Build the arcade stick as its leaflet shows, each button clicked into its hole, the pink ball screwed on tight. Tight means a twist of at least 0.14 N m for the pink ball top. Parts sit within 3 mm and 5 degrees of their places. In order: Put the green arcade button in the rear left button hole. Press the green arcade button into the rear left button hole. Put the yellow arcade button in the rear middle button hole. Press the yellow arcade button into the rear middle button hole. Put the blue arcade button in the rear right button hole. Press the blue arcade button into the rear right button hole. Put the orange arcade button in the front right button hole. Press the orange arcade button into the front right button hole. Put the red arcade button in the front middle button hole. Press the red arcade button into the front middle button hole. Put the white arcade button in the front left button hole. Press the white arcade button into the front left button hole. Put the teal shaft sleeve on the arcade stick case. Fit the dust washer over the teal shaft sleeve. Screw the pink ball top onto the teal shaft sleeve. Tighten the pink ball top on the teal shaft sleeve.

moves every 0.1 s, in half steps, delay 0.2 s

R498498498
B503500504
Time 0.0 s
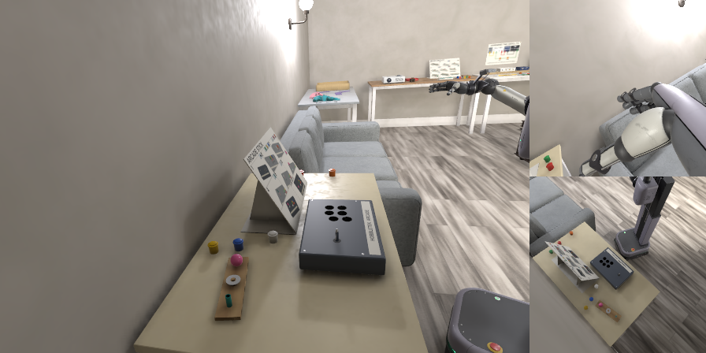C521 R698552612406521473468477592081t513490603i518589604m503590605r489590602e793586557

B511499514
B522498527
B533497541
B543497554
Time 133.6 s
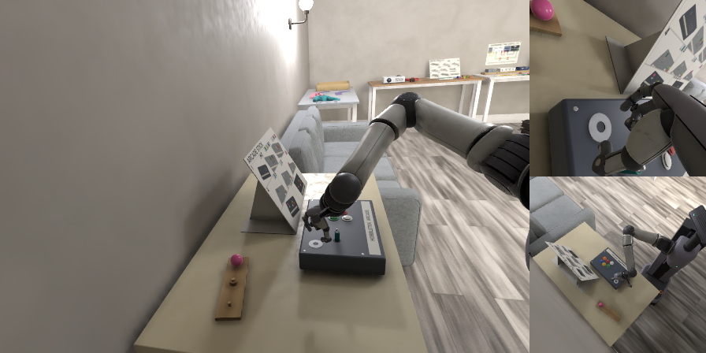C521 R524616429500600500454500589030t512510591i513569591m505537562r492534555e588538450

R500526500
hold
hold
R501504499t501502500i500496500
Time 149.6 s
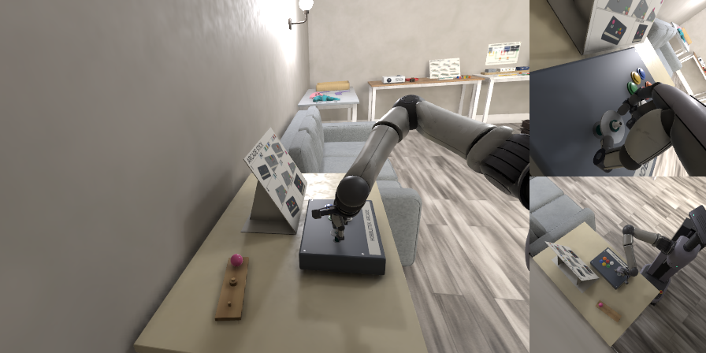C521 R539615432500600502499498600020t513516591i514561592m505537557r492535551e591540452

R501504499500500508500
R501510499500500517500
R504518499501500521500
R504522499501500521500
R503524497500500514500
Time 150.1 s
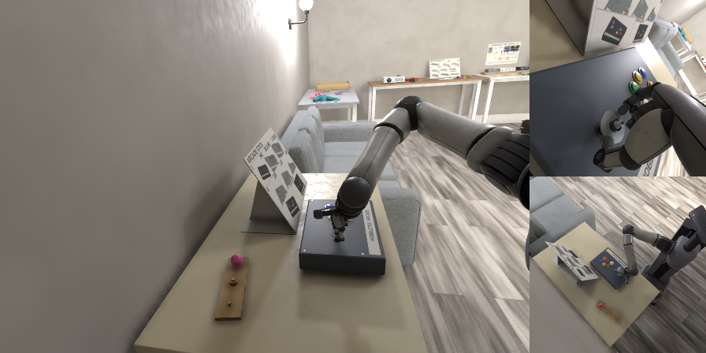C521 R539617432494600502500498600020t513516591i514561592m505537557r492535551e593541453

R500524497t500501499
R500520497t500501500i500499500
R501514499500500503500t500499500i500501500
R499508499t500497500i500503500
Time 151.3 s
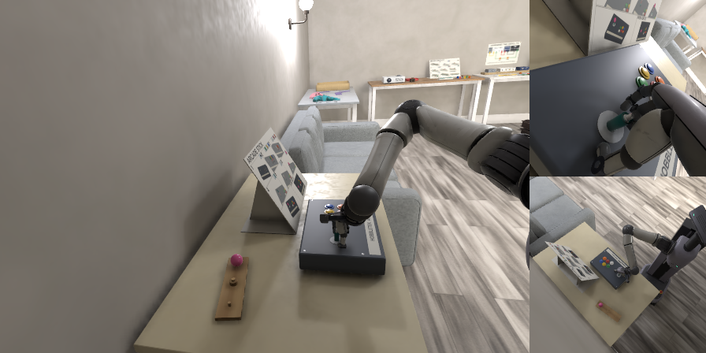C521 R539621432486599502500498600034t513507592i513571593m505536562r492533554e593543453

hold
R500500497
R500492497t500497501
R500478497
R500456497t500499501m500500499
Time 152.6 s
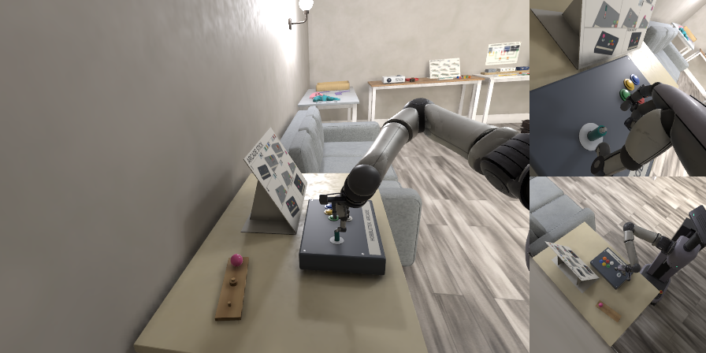C521 R539608432487599502500498600033t513508592i513571593m505536562r492534555e599543455

hold
Rt500498504i501503505m500500505
R499498499t501493510i503510511m499504521
Rt502487511i506516510m499525537
Rt501484507m500544535
Ri504505502m501544520
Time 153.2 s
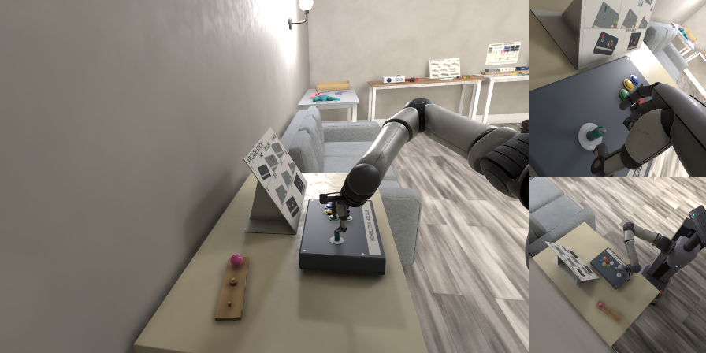C521 R539608432487599502500498600042t514503599i514579601m504537577r492534555e599543455

Rt498495500i502500501m501531506
Ri501501500m501516500
Rt499499500
R493498499500498500500t500505501i501493501m500492500
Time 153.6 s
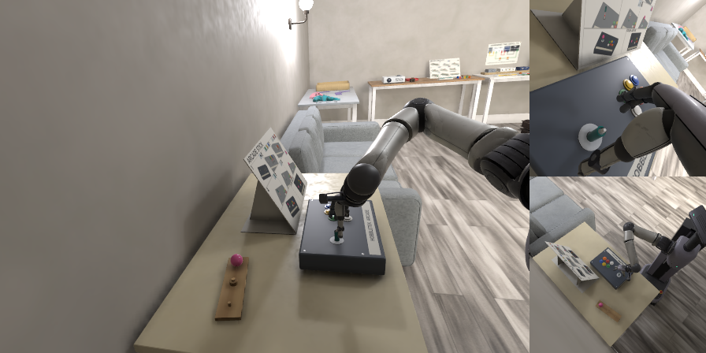C521 R539608432487599502500498600081t513490603i519587605m505585605r492534555e599543455

R467500496500490497500t500512501i500485501m500488500
R436500495499482496500t500513501m500488500
R401502494496472493500i500489500m500488500e437460467
R377502492494462491500t500505499i500496500m500490500e427464460
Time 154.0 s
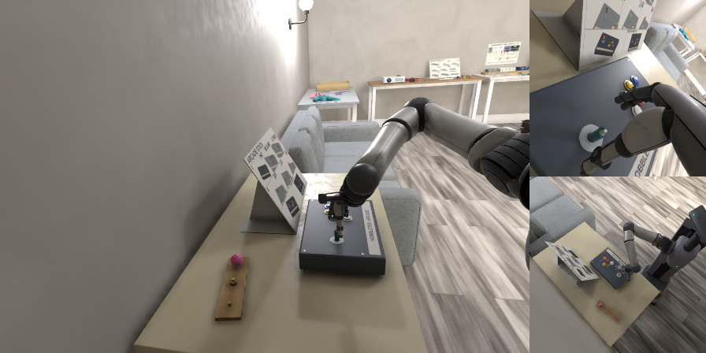C521 R537608432487599501497498600070t513496604i520577606m505579605r492534555e596540453

R366502492494456491500t500504498i500496500m500495500e424468454
R364502491496452490500t500502500i500500499e425476453
R366500489494452491500t500504500i500496500m500497500r500500499e427488452
R369500489494450491500t500505500i500498500m500498500r500500501
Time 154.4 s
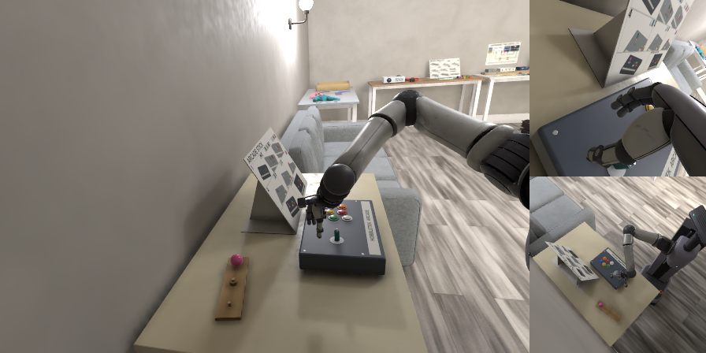C521 R519608431493600497479501598052t513505604i520570605m505569605r492534555e584535447

R369500489494450491500t500504500
R369502492494450491500t500501500i500499500m500499500r500500501
R364502491494450491500t500504500i500497500m500497500r500500498
R363502492494452491500t500501500i501500500m500501500r500500499
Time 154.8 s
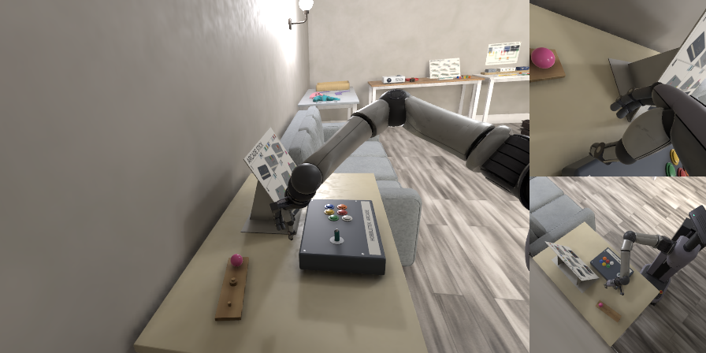C521 R499609430500600493454506589046t513510605i520568605m505568605r492534556e573535439

R366506492494456491500m500501500
R380512492496462493500i500501500r500500501
R412526491496470496500
R445532493499480499500
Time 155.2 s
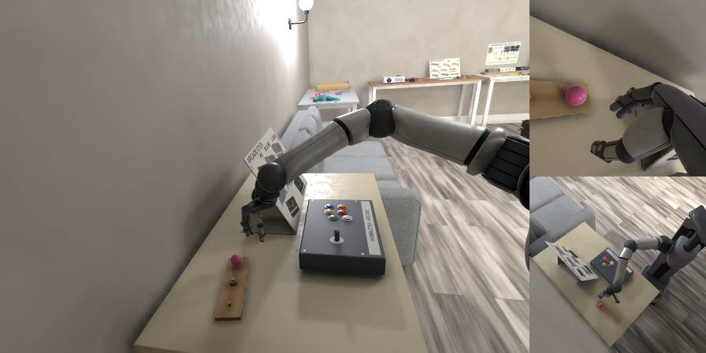C521 R478610429508599491435512575044t513511605i520567605m505568605r492534555e560541427

R475526497500488500500
R490514499
hold
hold
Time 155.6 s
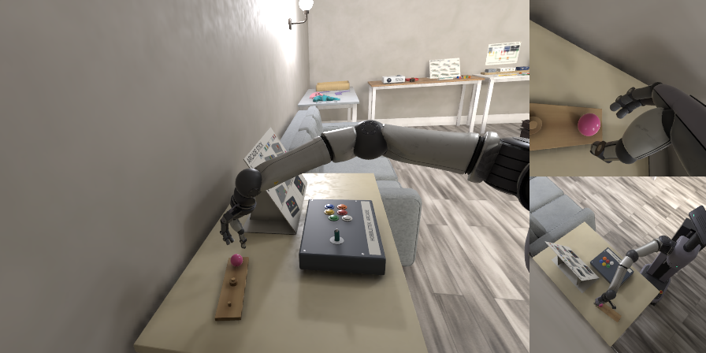C521 R469614428511599491427514567044t513511605i520568605m505568605r492534555e555548421

hold
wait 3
R504496499
hold
hold
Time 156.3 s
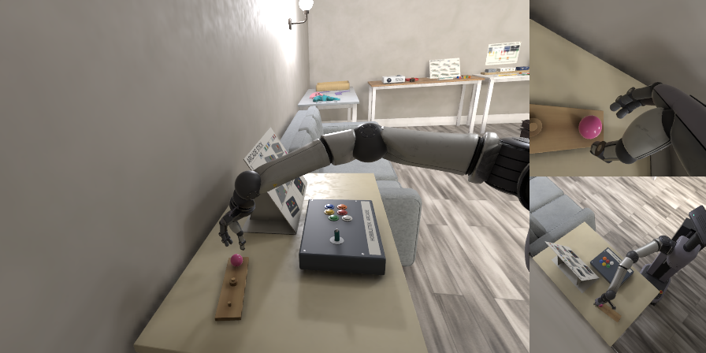C521 R469615428511599491427514566044t513511605i520568605m505568605r492534555e555548421

hold
R496514501
R492532503
R492552503
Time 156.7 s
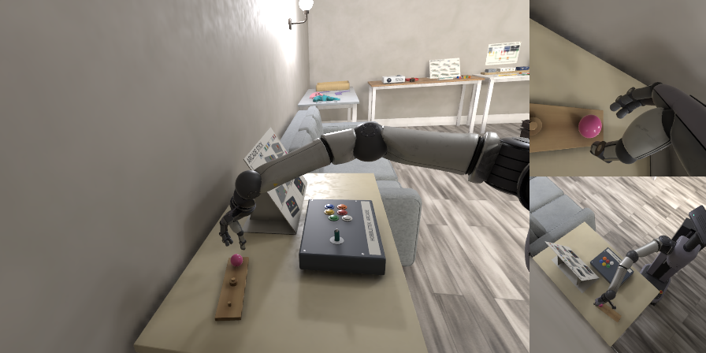C521 R469615428511599491427514566044t513511605i520568605m505568605r492534555e555549421

R494562500t500504500i500496500m500496500
R500558497t500505500i500495500m500495500
R503548497t500505500i500495500m500495500
R504528496t500505500i500495500m500495500
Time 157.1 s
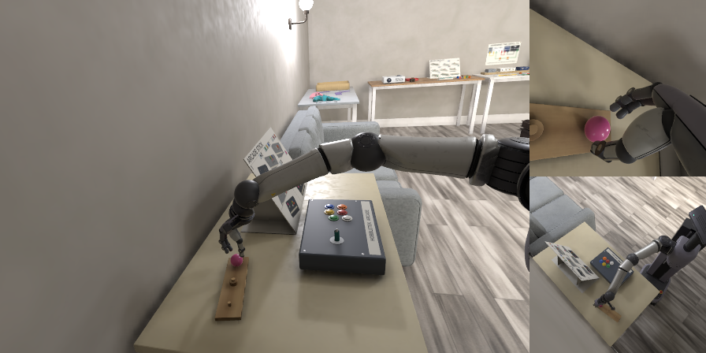C521 R468624429511599491427514566039t513513605i520565605m505565605r492534555e553555418

Rt500504500i500495500m500495500
R503504497t500504500i500495500m500495500
Rt499500500i500495500m500499500
Rt500504499i500499499m500498499
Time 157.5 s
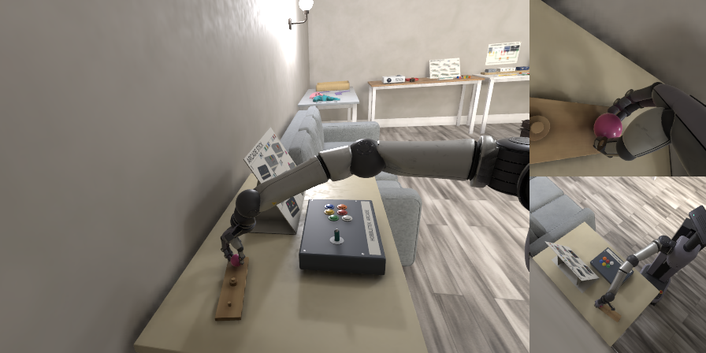C521 R468627429511599491427514566029t513517605i520559606m505560606r492534555e553557418

Rt500511498i499496499m500496499r500500498
Rt501518495i499494498m500493497
Rt501518495i499492498m500492497r500500497
R501496499i499491498m500491497
R500484500r500500498
R501468499r500500498
R506450500499502501500r500500498
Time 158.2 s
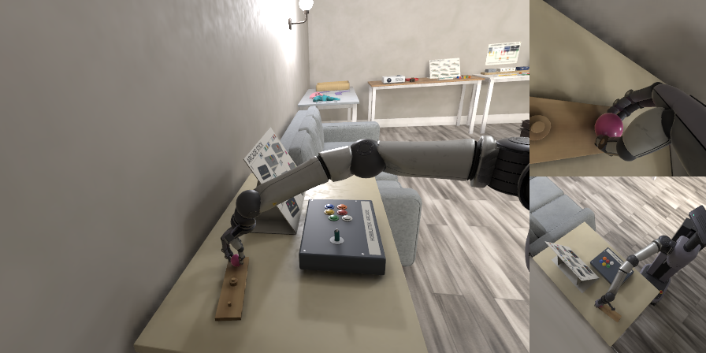C521 R468627429511599491427514566027t513519604i520558605m506559605r492534552e553557418

R514440500
R531440500500504500500r500500498
R548442500500506500500
R571448500501508499500
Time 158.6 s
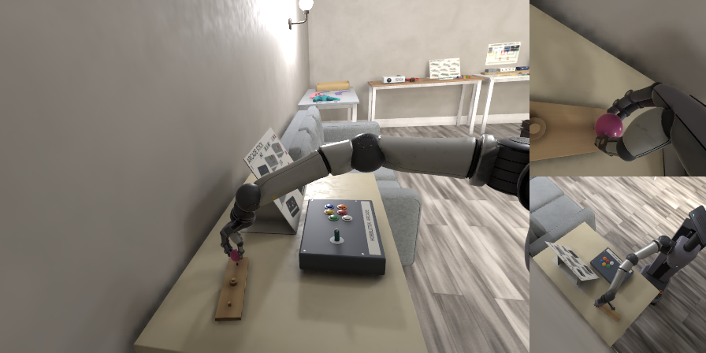C521 R469621429510599490427514567027t513519604i520558605m506559605r492534550e555551422

R588454500500510500500r500501498
R605460500500512500500
R615464502500512500500
R622466501499514499500
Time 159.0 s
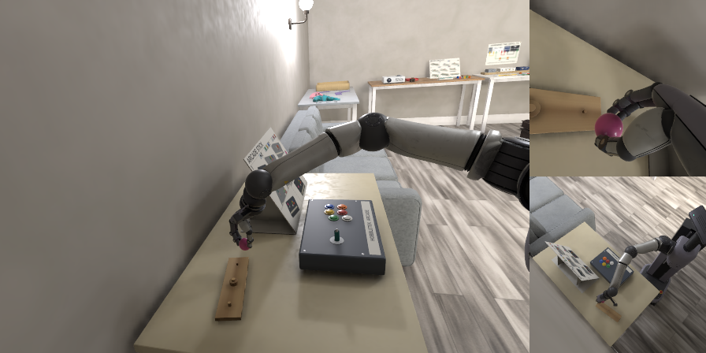C521 R479613429510599490430514570027t513519604i520558605m506559605r492534548e564540432

R624468501499514499500t502517496r500501499
R624468501500516497500
R624468501500516497500
R624470501501516499500
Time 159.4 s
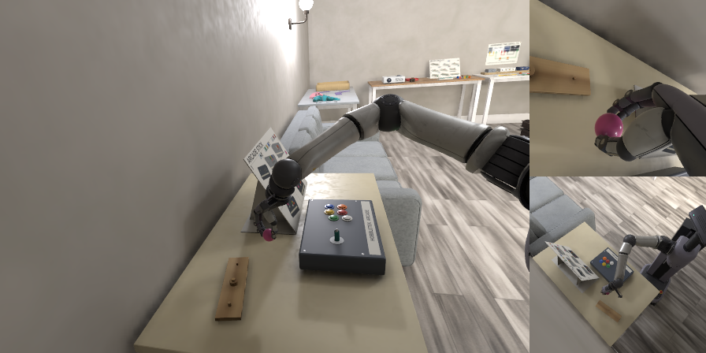C521 R497608430509599489435514575027t513519604i520558605m506559605r492535547e578535443

R626470502501514499500e602536560
R623472502501514499500
R617474502500512497500
R605480500499510499500
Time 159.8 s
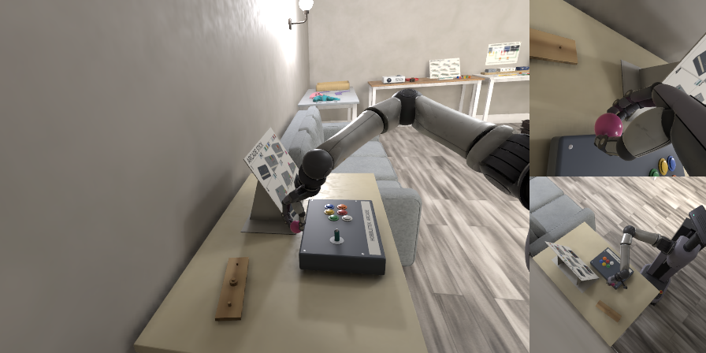C521 R516604430508599489442513580027t513519604i520558605m506559605r492536546e594538452

R595486499499510499500
R578500499
R562512500501506499500
R540522500
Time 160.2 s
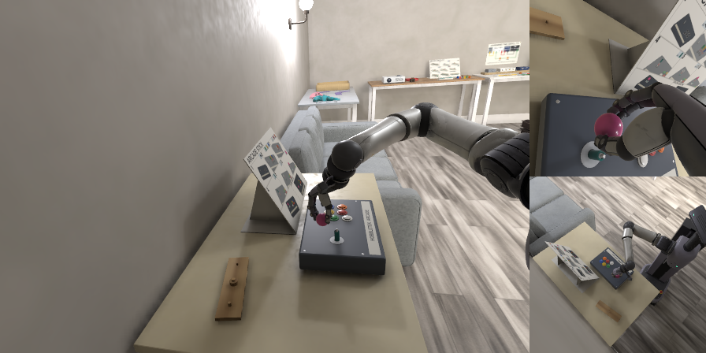C521 R532601430507599488446514583027t514519604i520558605m506559605r492536546e607552458

R523524500
R510520499500502497500
hold
hold
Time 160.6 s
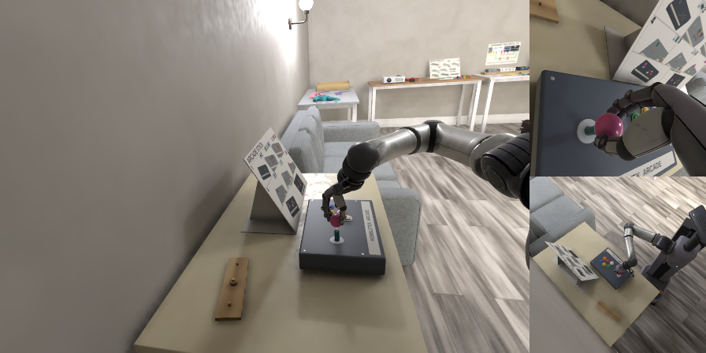C521 R539604431507599488448514584027t514519604i520558605m506559605r492536546e611560458

hold
hold
hold
hold
hold
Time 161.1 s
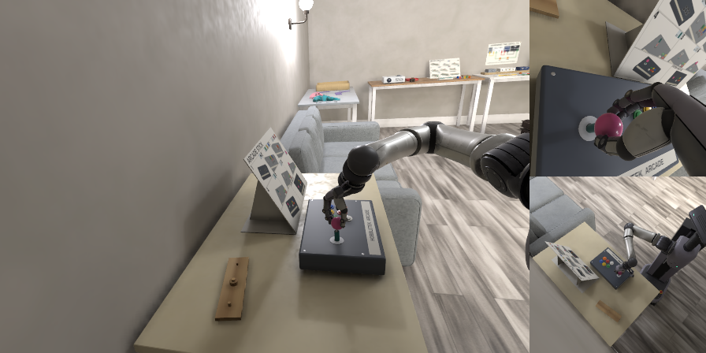C521 R539605431508599488449514585027t514519604i520558605m506559605r492536546e611560458

R497500497
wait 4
R501502501
R501504504
R501506507
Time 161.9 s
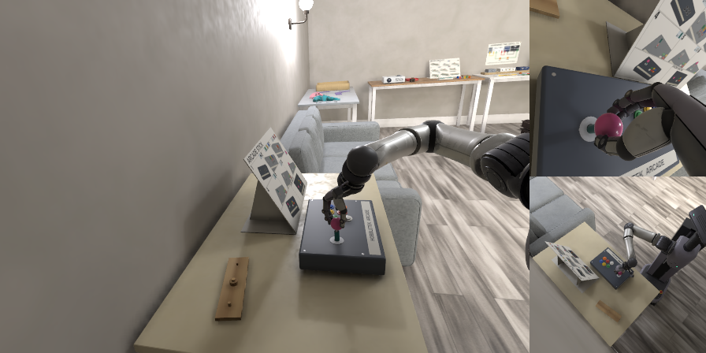C521 R539605431508599488449514585027t514519604i520558605m506559605r492536546e611559458

R501508507
R501510504501500501500
R500510500
hold
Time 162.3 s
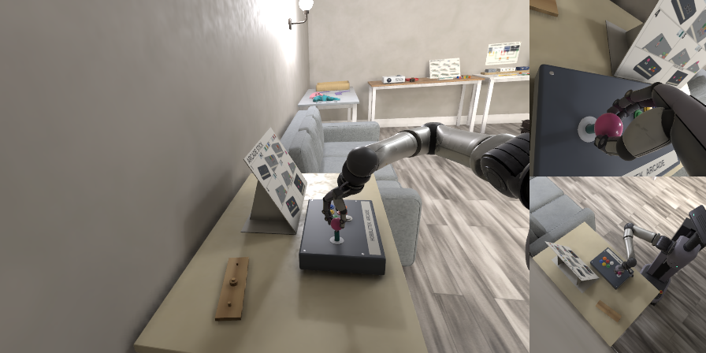C521 R539606432508599488449515585027t514519604i520558605m506559605r492536546e612561458

hold
hold
R500502500500526500500
R501502499500556500500
